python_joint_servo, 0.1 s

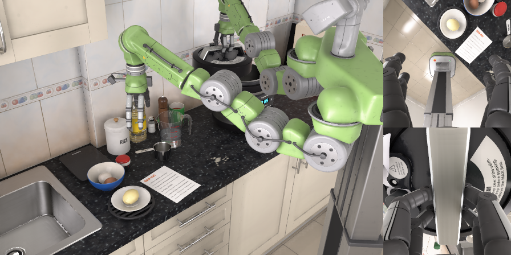R joints 63 69 43 9 111 160 -74, 357 -733 1313, 4 -3 -100, -51 86 -5, 5, tips 19 -14 144, 18 7 143, -18 7 143, -18 -6 143. L joints -25 88 20 7 115 153 -129, 635 -68 1337, 0 0 -100, 0 -100 0, 126, tips 18 74 147, 18 -74 147, -18 -74 147, -18 74 147. Torso joints 827. Camera 389 1146 2022, 5 -86 -51, -100 -6 1
right.servo_j([1.106, 1.198, 0.748, 0.150, 1.946, 2.784, -1.285])
right.gripper.move(0.005)
right.move_thumb(0.019, -0.014, 0.144)
right.move_index(0.018, 0.007, 0.143)
right.move_middle(-0.018, 0.007, 0.143)
right.move_ring(-0.018, -0.006, 0.143)
left.servo_j([-0.441, 1.543, 0.348, 0.115, 2.014, 2.678, -2.259])
left.gripper.move(0.126)
left.move_thumb(0.018, 0.074, 0.147)
left.move_index(0.018, -0.074, 0.147)
left.move_middle(-0.018, -0.074, 0.147)
left.move_ring(-0.018, 0.074, 0.147)
torso.move(0.827)

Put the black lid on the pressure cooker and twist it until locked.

right.servo_j([1.181, 1.246, 0.679, 0.134, 1.987, 2.731, -1.412])
right.gripper.move(0.000)
right.move_thumb(0.019, 0.002, 0.137)
right.move_index(0.018, -0.010, 0.134)
right.move_middle(-0.018, -0.010, 0.135)
right.move_ring(-0.018, 0.009, 0.135)
left.servo_j([-0.439, 1.522, 0.377, 0.108, 2.012, 2.680, -2.262])
torso.move(0.829)
